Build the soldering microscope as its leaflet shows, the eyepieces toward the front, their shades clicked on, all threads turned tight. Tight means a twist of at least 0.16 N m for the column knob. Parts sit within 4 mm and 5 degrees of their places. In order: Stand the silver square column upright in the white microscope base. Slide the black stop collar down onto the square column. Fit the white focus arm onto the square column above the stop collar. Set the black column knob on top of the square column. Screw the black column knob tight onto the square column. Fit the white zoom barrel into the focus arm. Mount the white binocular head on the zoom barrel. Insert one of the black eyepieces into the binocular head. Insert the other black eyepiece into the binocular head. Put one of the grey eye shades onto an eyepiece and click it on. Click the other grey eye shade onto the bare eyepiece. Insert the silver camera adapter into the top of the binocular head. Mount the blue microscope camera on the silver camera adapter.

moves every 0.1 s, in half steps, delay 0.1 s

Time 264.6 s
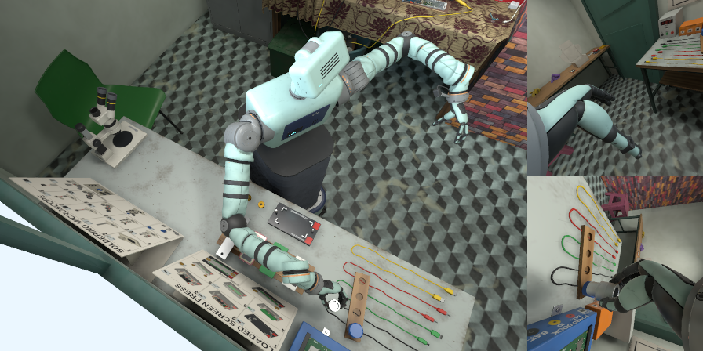C562 R535751270514578439597501523026t515522606i518562607m503561607e455742332 L650730414476595480442502581081t513510603i518411604m503410605e625710510

R398464521505516503500
R398466523505518503500
R397470525505520505500
R398472527505520505500e421472529
R398472529505520505500e425472537
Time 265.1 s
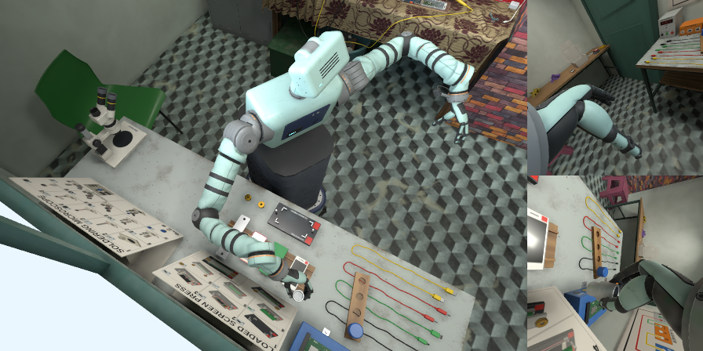C562 R510743275504580440600502509026t515522606i518562607m503561607e431736337 L650730414476595480442502581081t513510603i518411604m503410605e625710510

R401474531507520504500
R401474533505522505500
R400476535505524505500
R402478536505524505500e442478553
R406480537503524505500e454488552
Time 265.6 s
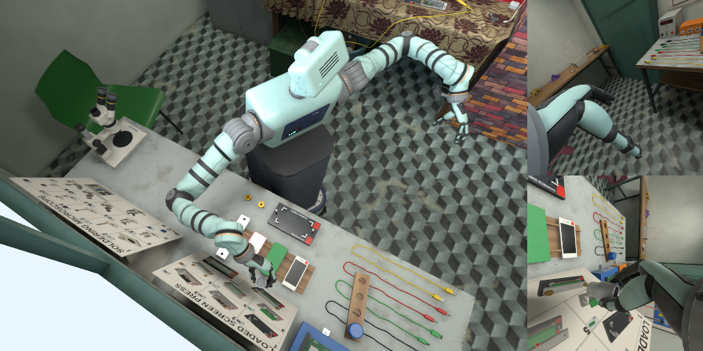C562 R480735285488583446599506487026t515523606i518562607m503561607e410728350 L650730414476595480442502581081t513510603i518411604m503410605e625710510

R407480539504524507500e457492555
R406480542504526507500e461494556
R404482544504526507500e465498557
R405482546504528507500e468500558
R405482546504528507500e470498560
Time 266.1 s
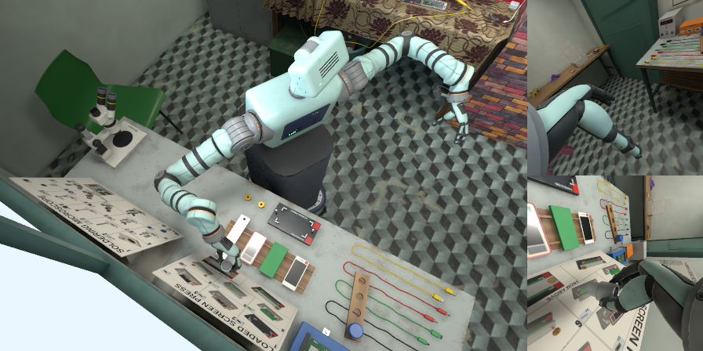C562 R453731297472583452593511465026t515523606i518563607m503561607e399728367 L650730414476595480442502581081t513510603i518411604m503410605e625710510

R405484548504528507500e473498561
R406484552503530510500e477500560
R407484554503532510500
R407486556503532510500
R410486557502530508500
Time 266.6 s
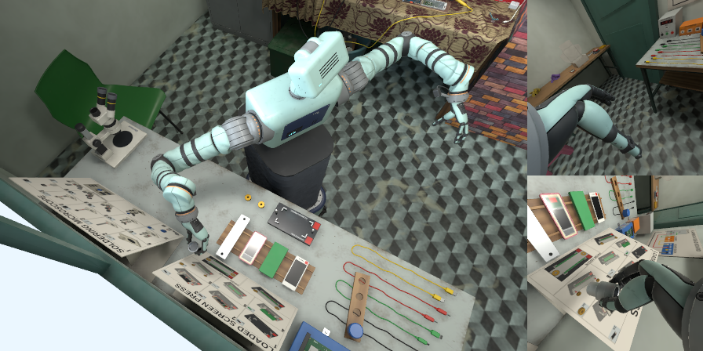C562 R427727311456582464580518442026t515523606i518563607m503561607e392729384 L650730414476595480442502581081t513510603i518411604m503410605e626710510

R410486559500532508500
R417488555500530508500e494504562
R450492536502518506500e497502536
R481496513e499496511
hold
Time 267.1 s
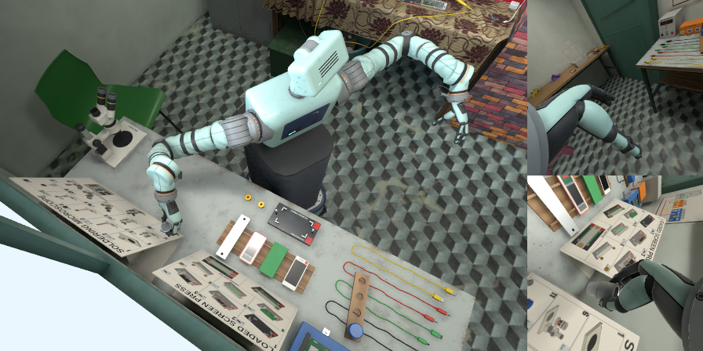C562 R406724325443579476562522425026t515523606i518563607m503561607e390729400 L650730415476595480442503581081t513510603i518411604m503410605e626710510

R498496501501502502500
hold
hold
hold
hold
R500498500
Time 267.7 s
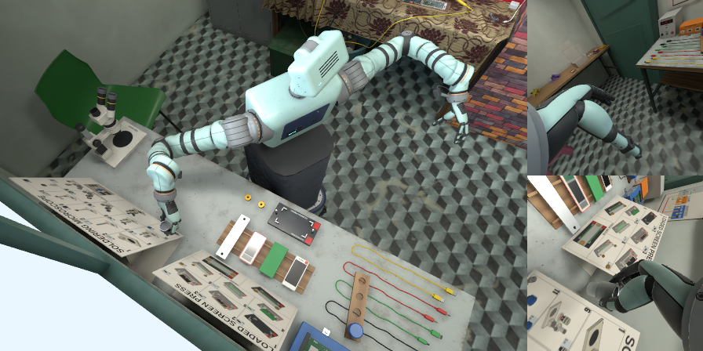C562 R406724325442578478561523424026t515523606i518563607m503561607e390729400 L650730414476595480442502581081t513510603i518411604m503410605e626710510

R502498499
hold
hold
hold
R462494529499514502500
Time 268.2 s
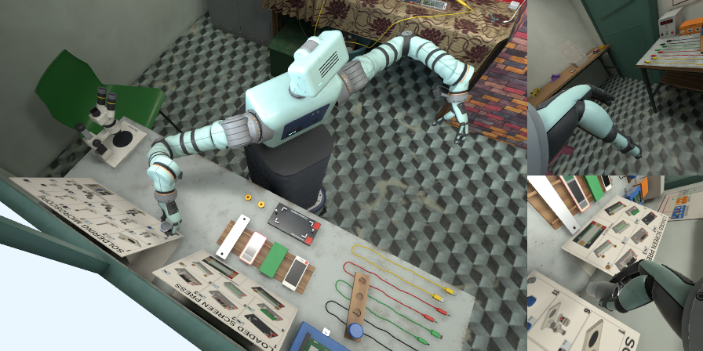C562 R406724325442578478561523424026t515523606i518563607m503561607e390729400 L650730414476595480442502581081t513510603i518411604m503410605e626710510

R426488555497526505500
R417486568498530507500e504510563
R417488570498532509500e509512556
R419488567498534509500e510510551
R421488569498534509500e511510551
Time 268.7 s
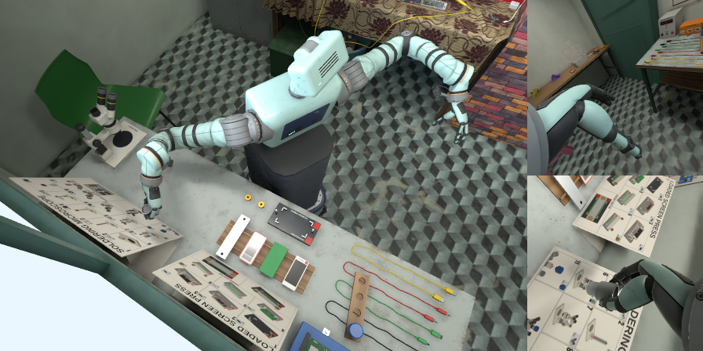C562 R387722341434575491539524411026t515523606i518563607m503561607e391731413 L650730415476595480442502581081t513510603i518411604m503410605e626710510

R422488573496534509500e515512548
R423488574496534509500e516514545
R423488576496534509500e517514539
R424488578496534507500e517518533
R426488578494536508500e516518523
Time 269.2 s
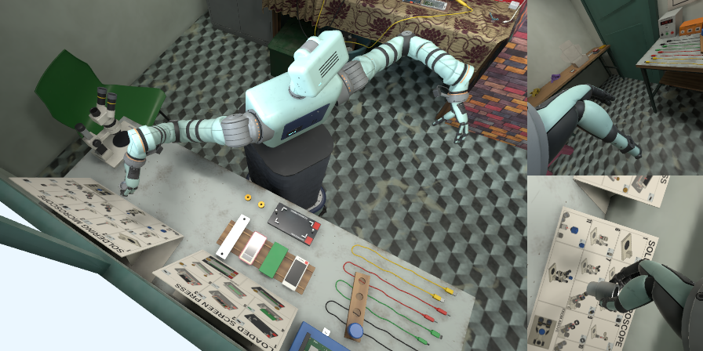C562 R365719361429570510507522403026t515523606i518563607m503561607e395735425 L650730415476595480442502581081t513510603i518411604m503410605e626710510

R428486579494536508500e515518517
R430486581494536508500e513518509
R433486582493536506500e510516508
R433486584493536506500e508510506
R434486586493534506500e505506505
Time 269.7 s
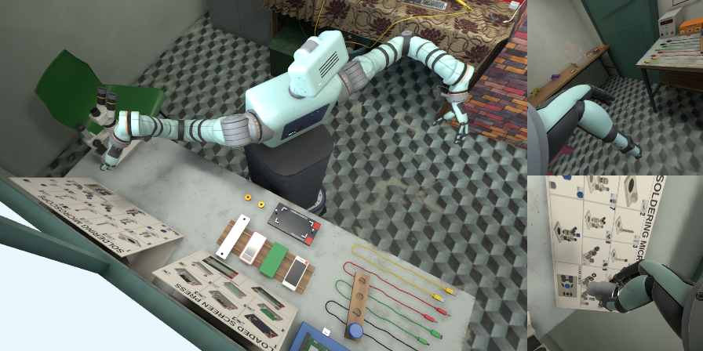C562 R346716384432568529474515405026t516523606i518563607m503561607e399740430 L650730415476595480442502581081t513510603i518411604m503410605e626710510

R436484587493536506500e503504503
R438484587491536505500e500494506
R441484588491536505500e499488511
R443482590490536503500e497484511
R444482592490536503500e494480510
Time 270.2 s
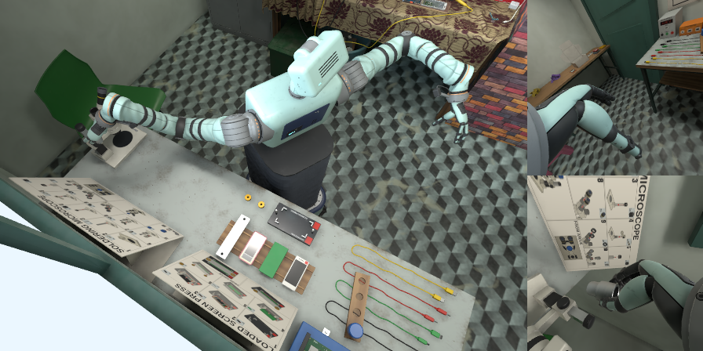C562 R330712409443569544443506418026t516523606i518563607m503561607e399739432 L650730415476595480442502581081t513510603i518411604m503410605e626710510

R446482591490536501500e493472514
R448480592490536501500e492464517
R450480592490534501500
R457484586491532498500
R463490578493528498500
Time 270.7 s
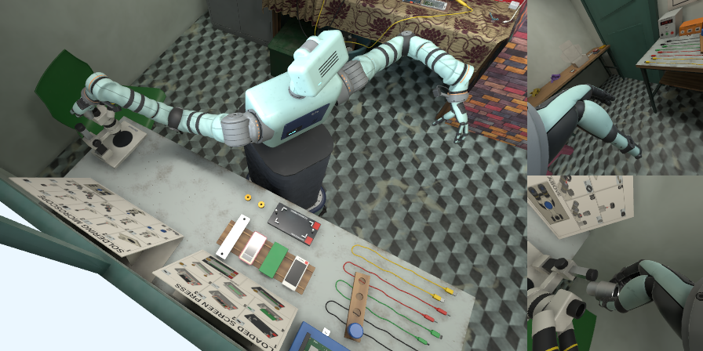C562 R316708435460575552420499440026t516523606i518563607m503561607e397729436 L650730415476595480442502581081t513510603i518411604m503410605e626710510

R472502559494522500500
R483514538496516501500
R491520519498508501500
R497520503
R499512498
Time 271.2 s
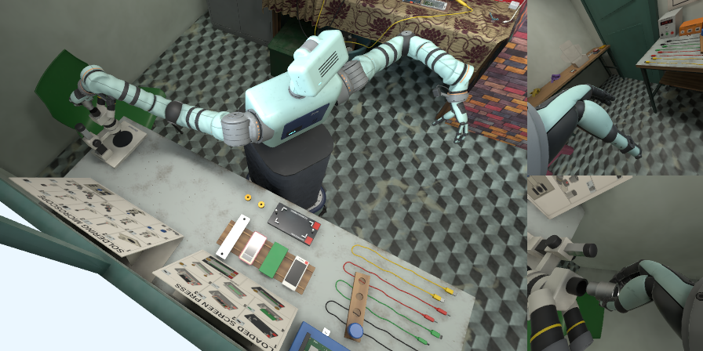C562 R311712447469578554411498454026t516523606i518563607m503561607e397724439 L650730415476595480442503581081t513510603i518411604m503410605e626710510

R500504500
hold
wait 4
R499496498
R499496496
hold
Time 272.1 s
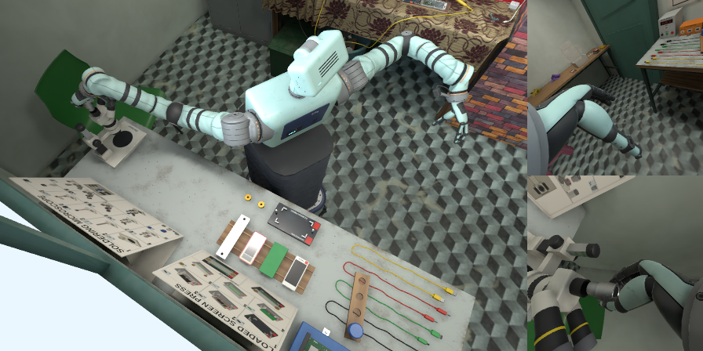C562 R311713447469578554412498453026t516523606i518563607m503561607e397725439 L650730415476595480442503581081t513510603i518411604m503410605e626710510

hold
hold
R502500501499500498500
R505504503499500496500
R503502503499500496500
hold
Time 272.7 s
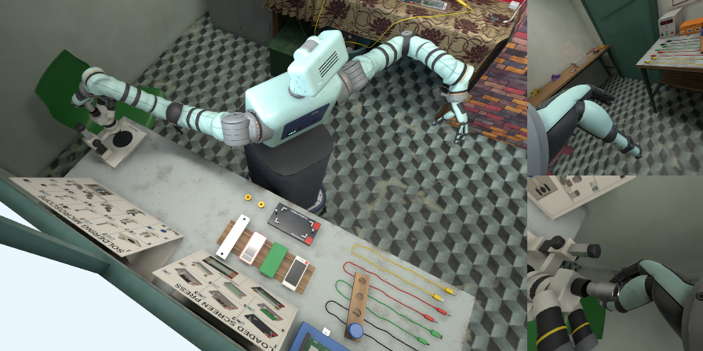C562 R311713447470578554412498453026t516523606i518563607m503561607e398725439 L650730415476595480442503581081t513510603i518411604m503410605e626710510

hold
R500500500501500498500
R501502502
R500504500
R500508500
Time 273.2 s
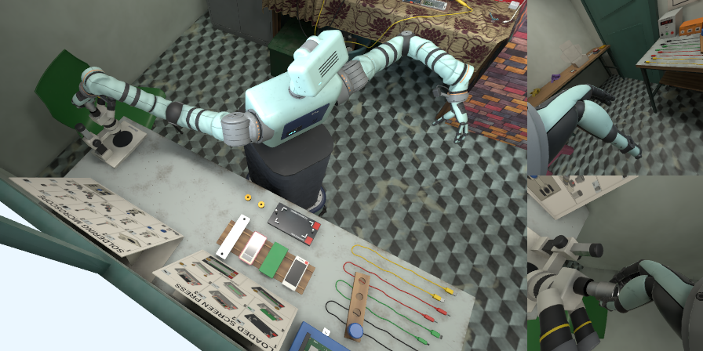C562 R311714447472579554412501453026t516523606i518563607m503561607e397725439 L650730415476595480442503581081t513510603i518411604m503410605e626710510

R500514500e500514494
R499518498
R499516498
R499514498
R500508500
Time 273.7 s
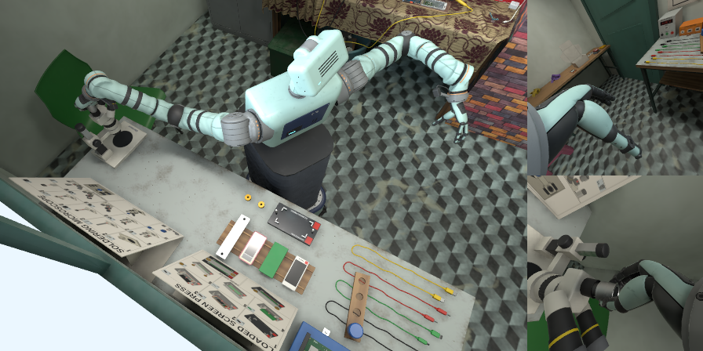C562 R311719447472579554411501453026t516523606i518563607m503561607e398728438 L650730415476595480442502581081t513510603i518411604m503410605e626710510

R500506500
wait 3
Rt498501499i500494499m500495499
Rt501500500i500500501m500499500
R500498500t500499500i500501500m500501500
R500496500i500502500m500502500
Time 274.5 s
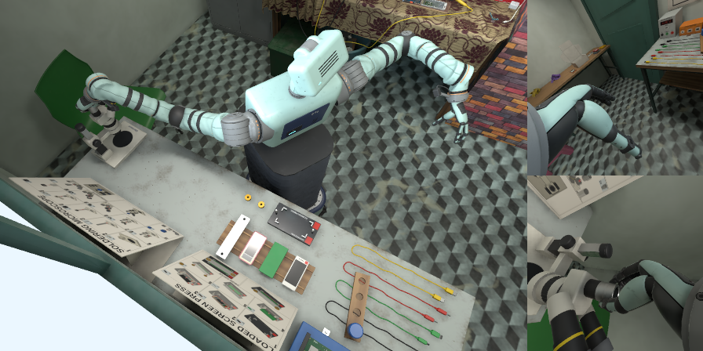C562 R311720447472579554412500453029t515520606i518563607m502561607e399730438 L650730415476595480442502581081t513510603i518411604m503410605e626710510

R500494500t500499500i500503499m500503500
R501492496t500498500i500503500m500503500
R504488491t499491499i500506499m501507499
R507482488t498489499i499507499m501508499
R509476485t498492499i499503499m501505499
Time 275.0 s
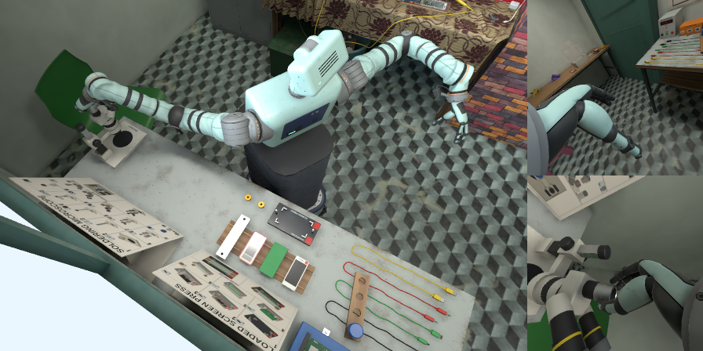C562 R312719446472579554412500453036t515518606i519567607m502565607e398729438 L650730415476595480442503581081t513510603i518411604m503410605e626710510

R506474484i499500499m500501499
R504484491i500498500m500499499
R501494498t499500500
Ri500499500
hold
R501496498500498500500t500497500i500503500m500503500
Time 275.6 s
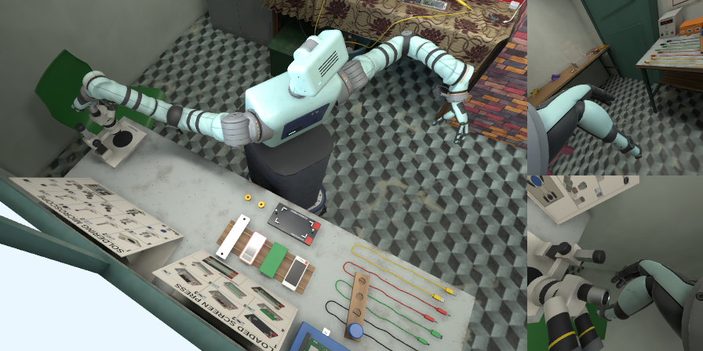C562 R313715443472579554412500453047t513510605i518569606m503569605e397728437 L650730415476595480442503581081t513510603i518411604m503410605e626710510

R509486481502488501500t500493500i500507500m500507500
R519478462505476503500
R526478450505468505500
R530482442505464505500e502518491
R532488435507464502500e500520484
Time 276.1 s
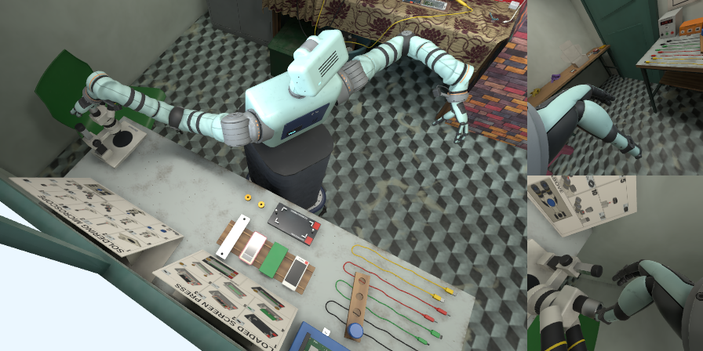C562 R317711434459576551422500437059t513503605i518575605m503576605e398730437 L650730415476595480442503581081t513510603i518411604m503410605e626710510

R533492431506464500500
R536496426506464500500
R540498425504464501500
R545500422504462499500e500516485
R549502419506462498500e498510486
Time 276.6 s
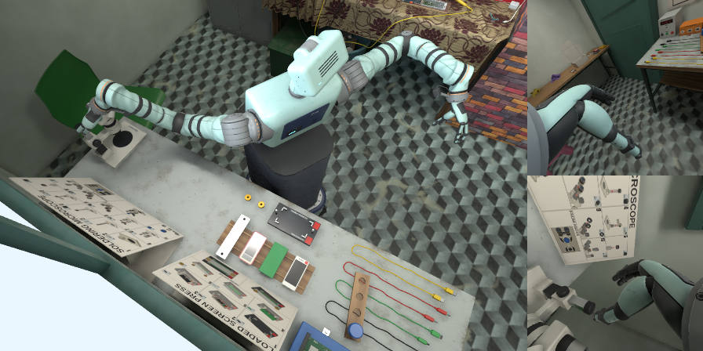C562 R326709416443572540445503416060t513503605i518576605m503576605e399735434 L650730415476595480442502581081t513510603i518411604m503410605e626710510

R552504416506464498500e501506496
R554506415505464497500e500508492
R556508417503462497500
R558508416503464497500
R561510418503466495500e496496493
